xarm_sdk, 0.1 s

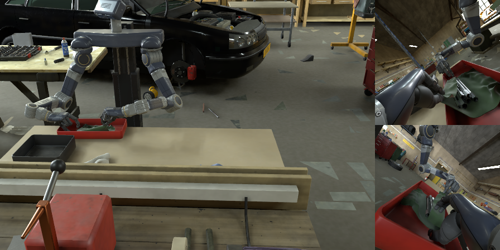R 405 -206 862, 0 55 -83, 0 83 55, 51, tips 15 14 124, 24 80 126, 6 80 125, -10 40 66, -21 39 59. L 444 -13 913, 0 -58 -82, 0 82 -58, 0, tips 16 -37 125, 26 -46 124, 6 -44 123, -10 -43 56, -22 -42 51. Base. Camera 2220 527 1744, -90 -5 -43, -5 100 -1
right.set_servo_cartesian([405.3, -206.2, 862.0, 146.6, -0.1, -179.9])
right.set_gripper_position(453)
right.move_thumb(15.1, 13.6, 124.0)
right.move_index(23.8, 79.6, 125.5)
right.move_middle(6.1, 80.0, 125.1)
right.move_ring(-9.8, 40.3, 66.1)
right.move_little(-21.0, 39.0, 59.4)
left.set_servo_cartesian([444.4, -13.5, 913.3, -144.9, -0.1, 179.9])
left.set_gripper_position(0)
left.move_thumb(15.6, -37.1, 125.5)
left.move_index(25.5, -45.8, 124.1)
left.move_middle(6.0, -43.6, 123.4)
left.move_ring(-9.7, -42.7, 56.0)
left.move_little(-21.9, -41.6, 51.1)
base.move(0.0, 0.0, 0.0)

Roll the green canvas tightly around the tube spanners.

right.set_servo_cartesian([404.8, -200.9, 860.5, 145.9, -0.2, -179.9])
right.move_thumb(15.2, 13.6, 124.0)
right.move_index(23.8, 79.7, 125.5)
right.move_ring(-9.9, 40.3, 65.5)
right.move_little(-21.0, 39.3, 59.2)
left.set_servo_cartesian([444.5, -13.3, 913.6, -144.9, -0.1, 179.9])
left.set_gripper_position(4)
left.move_thumb(17.7, -66.6, 112.6)
left.move_index(19.2, -35.8, 119.1)
left.move_middle(4.2, -34.7, 117.4)
left.move_ring(-9.8, -42.9, 55.9)
left.move_little(-21.6, -41.6, 51.1)
base.move(-0.1, 0.0, 0.0)
